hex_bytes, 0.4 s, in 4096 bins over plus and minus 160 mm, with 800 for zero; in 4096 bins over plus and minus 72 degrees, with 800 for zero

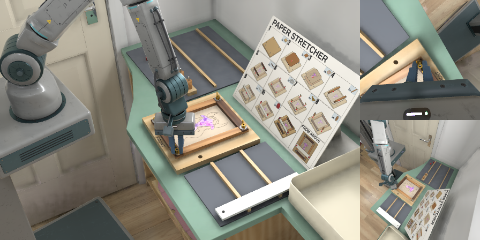R -75 1013 1073, -1 100 0, -100 -1 7, 11. Base. Camera 1065, -4 64 76, 100 7 0

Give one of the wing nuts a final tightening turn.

8008008008037FE806C2A800800800
